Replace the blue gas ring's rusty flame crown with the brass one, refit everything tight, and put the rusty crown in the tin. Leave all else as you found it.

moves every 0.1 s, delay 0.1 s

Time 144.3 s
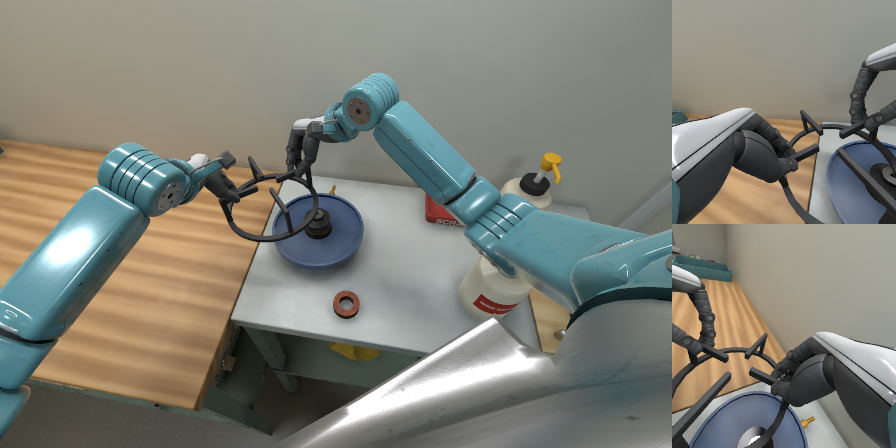C552 R487605370466592480449500586002t515538624i525554626m505554625e570588314 L457605352536591522551500414001t516463624i521447626m504446625e418581259 E472552

R546507495 L545507495
R537516496i492483492 L536516496
R523526497 L523526498
R511528498 L510528499
R503522500i494481491 L503522499
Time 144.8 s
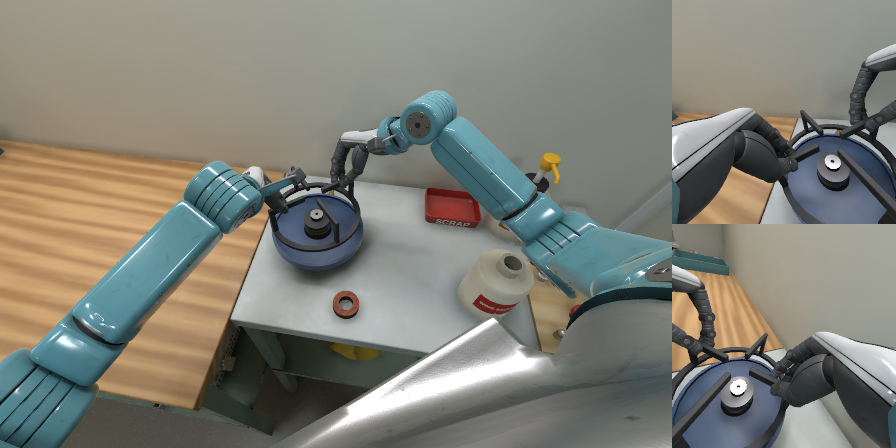C552 R505612368466592480449500586002t514537624i525554626m505554625e583589308 L475612351536591522551500414001t515463624i521447626m504446625e427584261 E472552

R500513500 L500512499
L499505499
hold
R500499500 L500499500
hold
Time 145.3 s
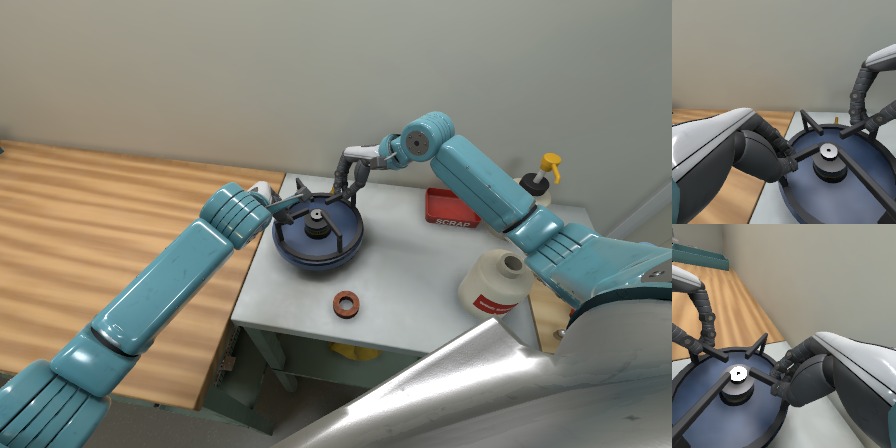C552 R506619368466592480449500586002t514537624i526553626m505554625e584591305 L476619350537591522551500414001t515463624i521447626m504446625e429587259 E472552

L500498500
hold
Rt505535482i492481490
hold
R500500500 L500500500
R500501500 L499502500
R499503500 L499504500
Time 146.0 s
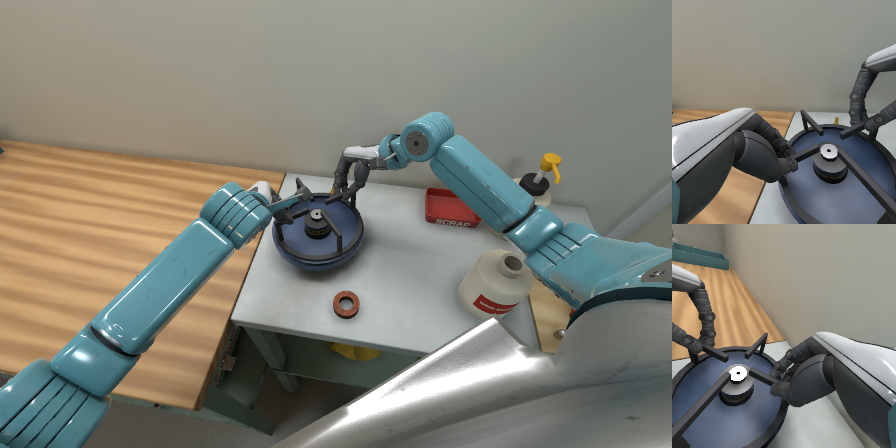C552 R506620368466592480449500586002t515537624i527553625m505553625e583591305 L476619351537591522551500414001t515463624i521447626m504446625e429587259 E472552

R499505500 L499505500
R500505500i492480490 L500505500
R501504499 L500505500
R500504499 L500504499
R500503500 L500503499
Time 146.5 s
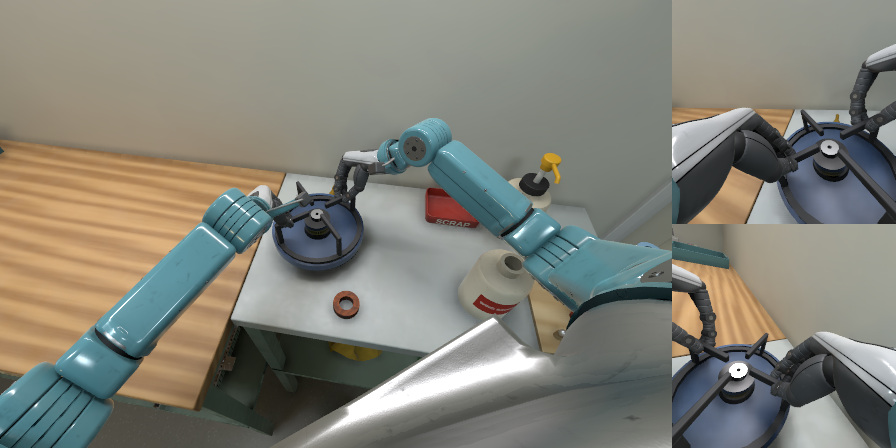C552 R506623368466592479449500586002t514537624i524554625m505554625e583592305 L476623351537591522551500414002t515463624i521447626m504446625e430588258 E472552

R500502500 L499502500
hold
hold
R500501500t504527488i496484493m500488494 L500501500t503472487i498520490m500509495
Rt501510497i498494498m500496498 Lt501490497i499507498m500503499
Rt500499500i499501500m500501500 Lt500501500i500499500m500499500
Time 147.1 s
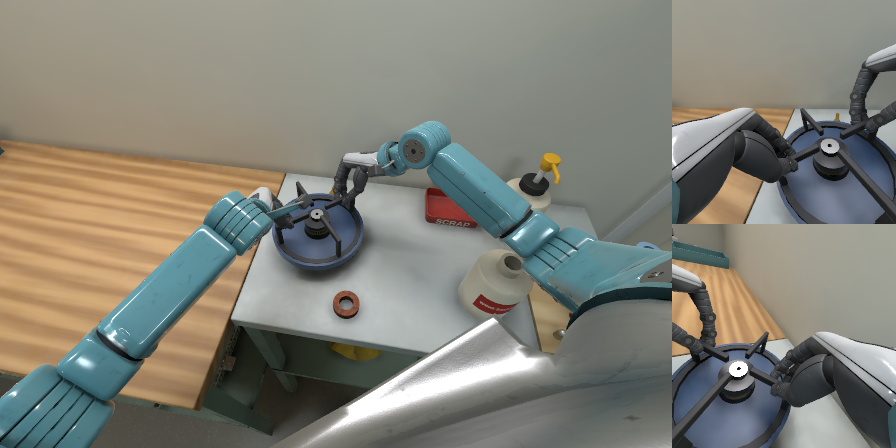C552 R506623368466592480449500586003t515536624i527553625m504553625e583592305 L476623351536591522551500414002t515464624i522447626m504446625e430588258 E472552

Ri498502500 Lt500501500i499498500
Rt500499500i499502500m500502500 Lt500501500i500498500m500498500
R500500500t500499500i500502500m500502500 L500500500t500501500i500498500m500497500
R500492500t500495500i499507500m500506500 L500493500t500505500i500493500m500494500
R500484498500501500500t500489500i499512500m501512500 L500485499t500511499i500488499m500489500e495494504
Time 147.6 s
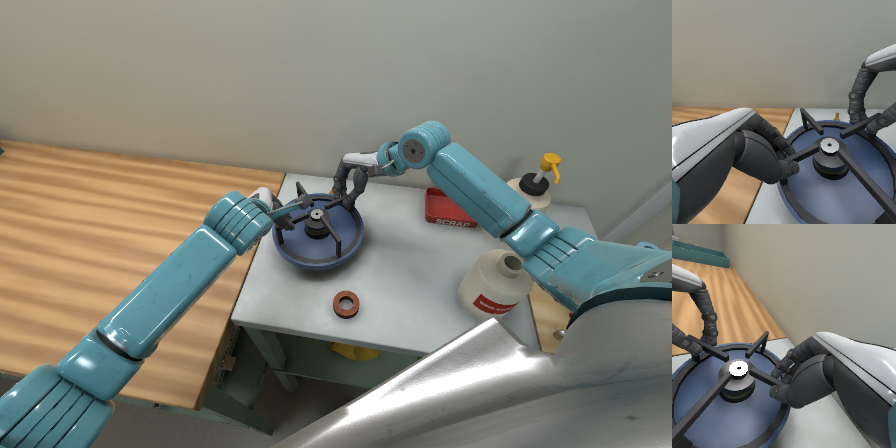C552 R506622368466592479449501586009t514533624i525557626m504557625e583592305 L476622351537591521551500414009t515467625i521443626m504442625e430588258 E472552

R497478489500506500500t501485500i499516500m501516500 L498474497t500514500i500484499m500485500e491492504
R493478476500511500500t501483500i500518500m502518500 L494468491i500486499m500487500e487492502
R487488459500518500500t501483500i500518500m501518500 L484468479
R483499446500524501500t500483500i500517500m501517500 L475472466t500502500m500496500
R480504438500527501500t500489500 L469475457
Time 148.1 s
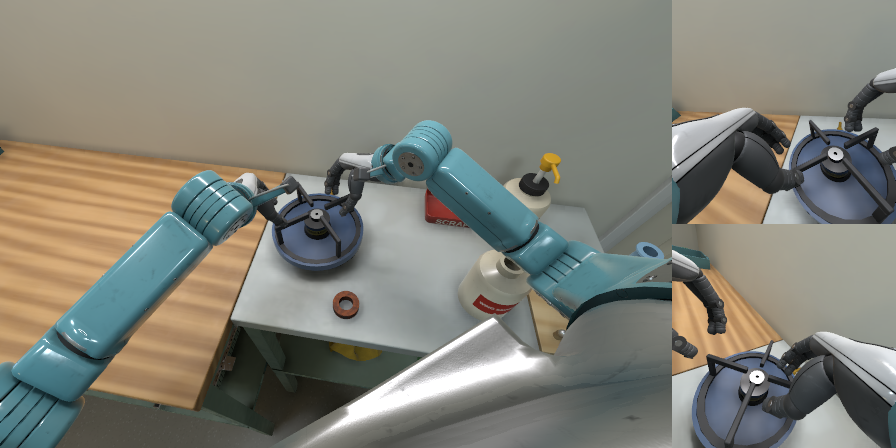C552 R501615352462592489473500596058t515510625i524583626m506583625e583598296 L470607342536591522551500414039t515481624i521426625m504426625e420586256 E472552

R482504437500529501500 L467477454
R495503441500532502500 L468480456e464499471
R511505447500533502500m500501500 L472483461
R523518454500533501500 L480487471
R528532461500531500500 L487492482
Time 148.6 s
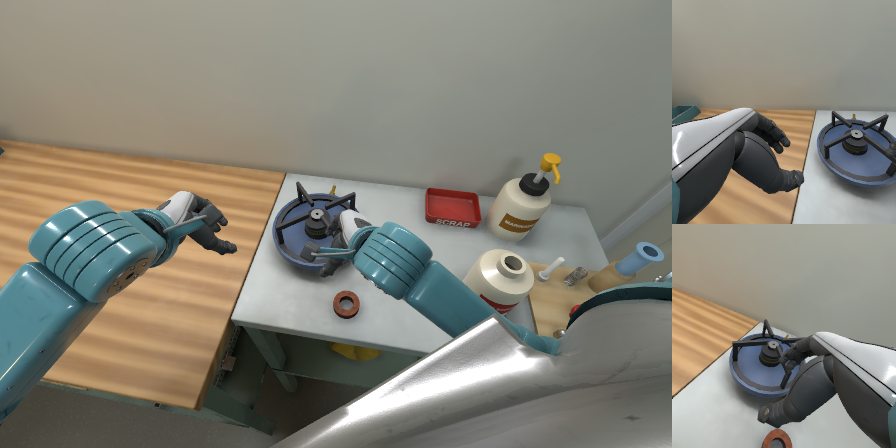C552 R502619324459590514531499595070t515504624i524589626m506589625e573610266 L455597321536590522551501414040t515481624i521425625m504426625e403586242 E472552

R527537468500526500500 L494497492
R522534475499520500500e509493460
R514525483499514500500e505495476
R509515490500509500500
R504507495
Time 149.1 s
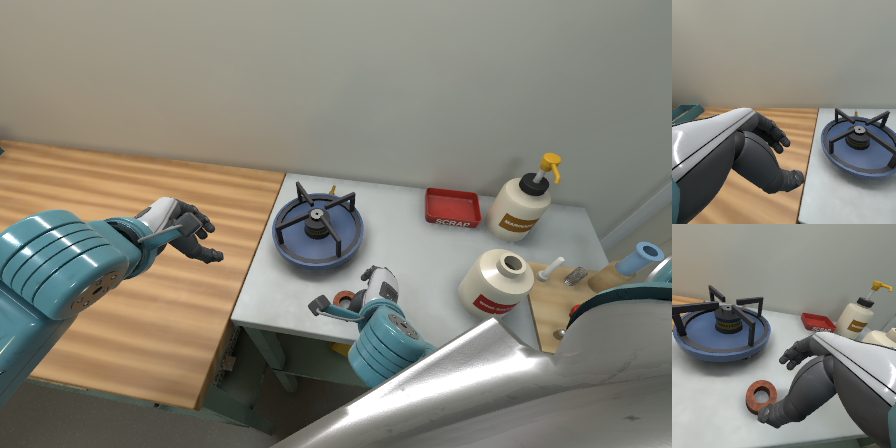C552 R512633313465590526560500580070t515504624i524589626m506589625e576607247 L453596319537591522551500414040t515481624i521425625m504426625e402585240 E472552

hold
hold
hold
hold
R498505501
R496510503
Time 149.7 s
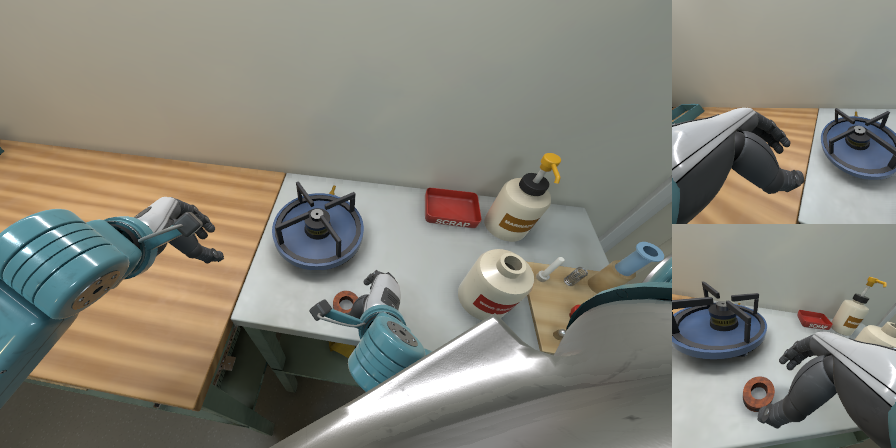C552 R512635312465590527562500579070t515504624i524589626m506589625e577607245 L453596319537591521551500414040t515481624i521425625m504426625e402585240 E472552

R493516505
R491520506t500503500i500499500m500497500e496504512
R492520506t500508500i500493500m500492500e497504513
R494516505t500512500i500490500m500488500e496502508
R495512503t500512500i500490500m500488500e495501504
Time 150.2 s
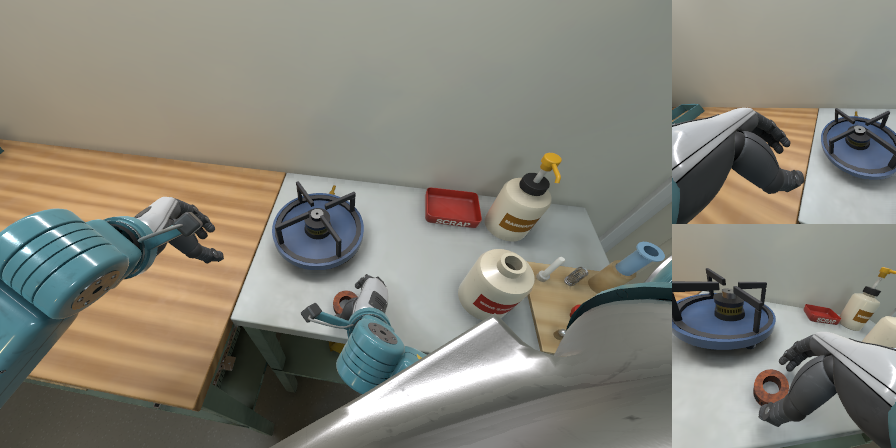C552 R508644315466590527562500579057t515510624i524583626m506582625e575608249 L453596319536591521551500414040t515481624i521425625m504426625e402585240 E472552

R496509502t500511500i500489500m500489500
Rt500508500i500495500m500501500
Rt500499500i500499500m500499500
R500501500t500506499i500497499m500497499
Rt501513498i499493499m500491498
Rt501518496i499491498m500490497
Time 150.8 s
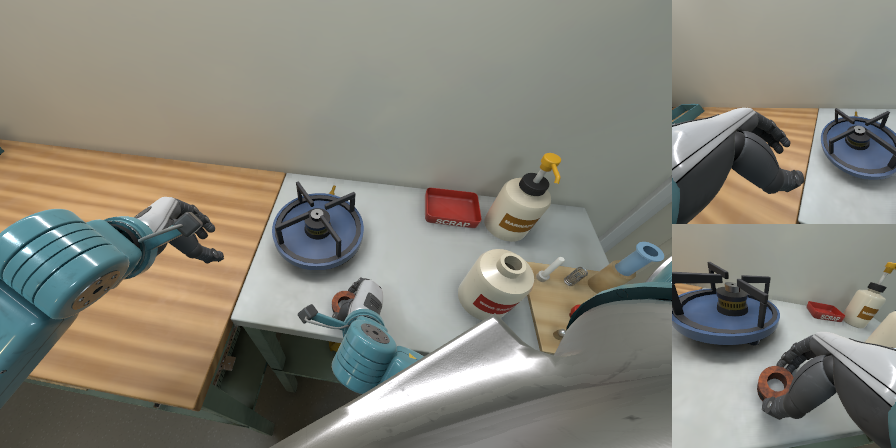C552 R507646316465590527562500579046t515516625i524577626m506577625e574609250 L453596319537591521551500414040t515481624i521425625m504426625e402585240 E472552

Rt501518497m500491498
Rt501519497i499490499m500490498
Ri499490499
hold
Rt501519496
R500500500
R500494500
R501486501500501500500
R506478506500504500500e499501509
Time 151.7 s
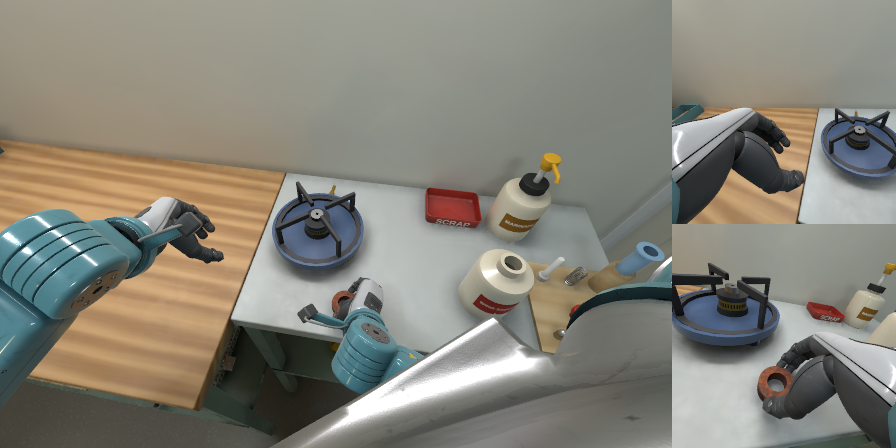C552 R508643315466590527562500578045t515516624i524576626m507576625e573609250 L453596319537591521551500414040t515481624i521425625m504426625e402585240 E472552

R513474513500507500500e499502513
R524480523500513500500e496502511
R534490532500519500500e497502515
R539495537500522500500e497502519
R542496540500523499500e494502519
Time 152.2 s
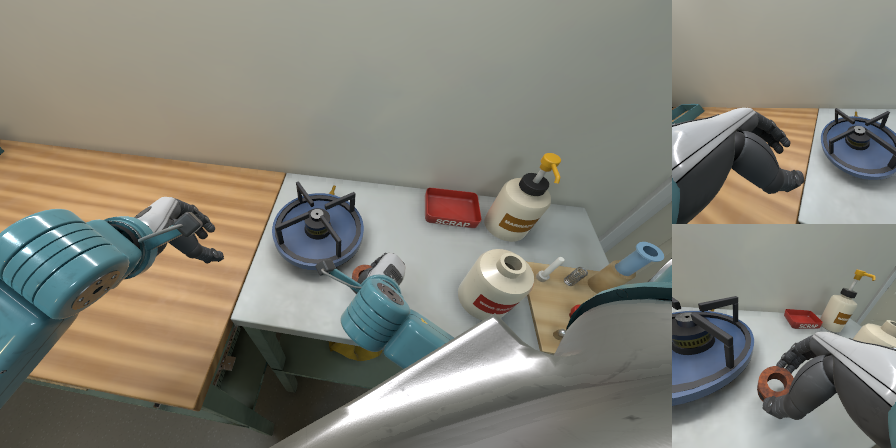C552 R522635329474590535581500559045t515516624i524576626m507576625e573610257 L453596319537591521551500414040t515481624i521425625m504426625e402585240 E472552

R543496541500524499500e491503520
R543496540500524500500e490502523
R542496540500523500500e489501526
R542495541501523499500e488500529
R542496541501524499500e488498533
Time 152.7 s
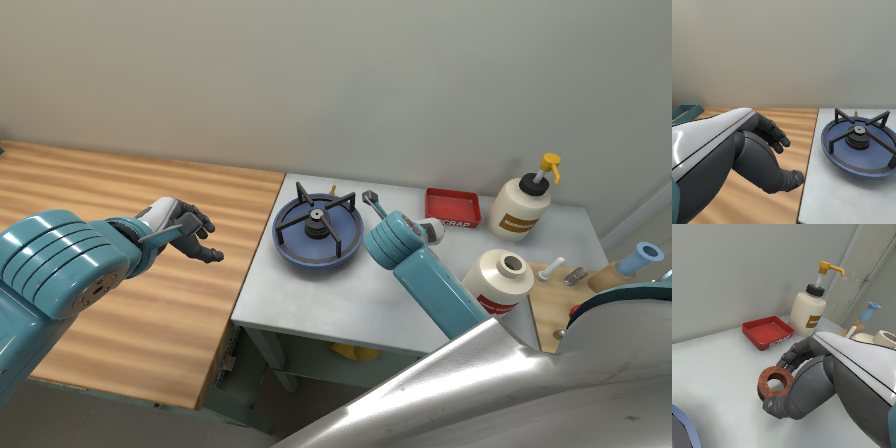C552 R546633352492590542598500519045t515516624i524576626m507576625e567611270 L453596319536591521551500414040t515481624i521425625m504426625e402586240 E472552

R542496541500524499500e484496535
R542495541500523499500
R541496539501522500500
R537496535501520500500
R530496529500517499500
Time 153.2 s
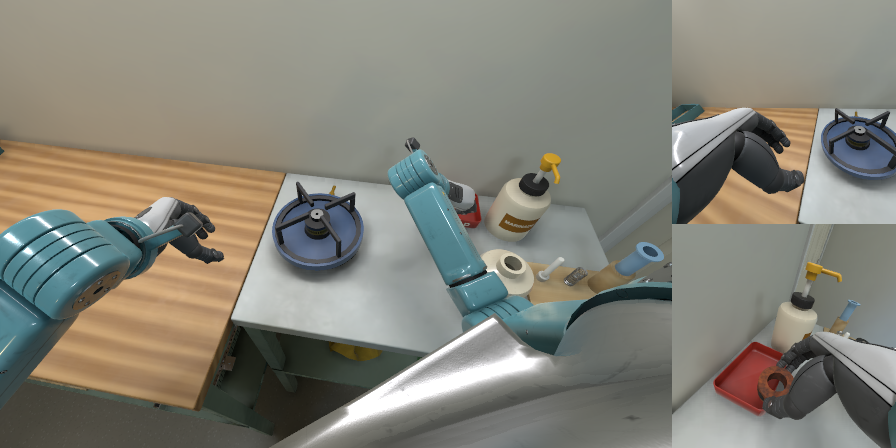C552 R568632372509590542597501477045t515516624i524576626m507576625e560606291 L453596319536591521551500414040t515481624i521425625m504426625e402586240 E472552

R521497521500512499500
R513498513501507499500
R506498506
hold
R500499500500500500500
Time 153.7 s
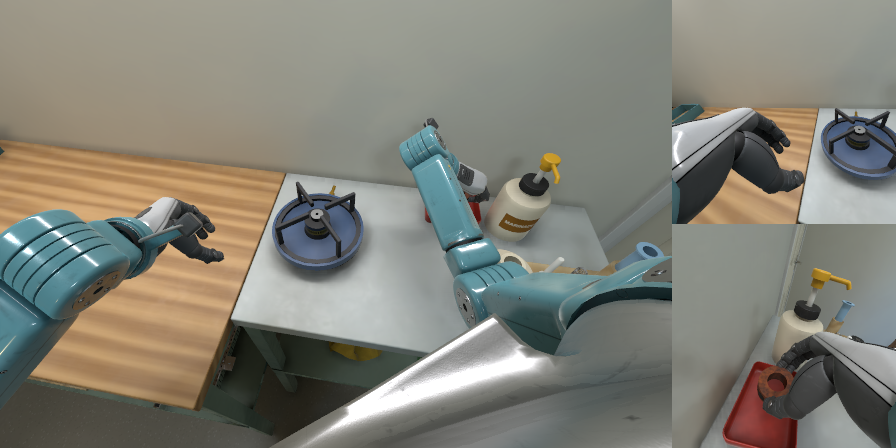C552 R575631379516590541594500465045t515516624i524576626m507576625e559603298 L453596319537591521551500414040t515481624i521425625m504426625e402586240 E472552

hold
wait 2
R500506500
R500513501
R500521501
R500525501501500500500t503519497m499490497
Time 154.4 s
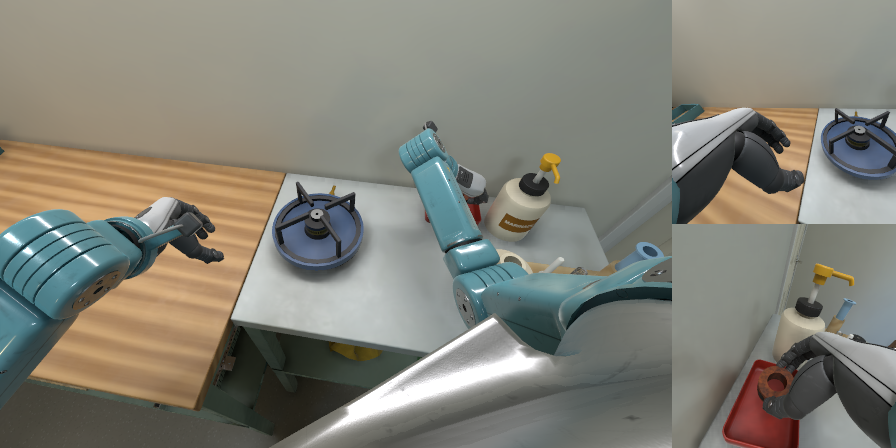C552 R575635379516590541594500465045t515516624i524576626m507576625e558603298 L453596319537591521551500414040t515481624i521425625m504426625e402586240 E472552

R499523500
R499518500
R500512500
R500507500
R500503500
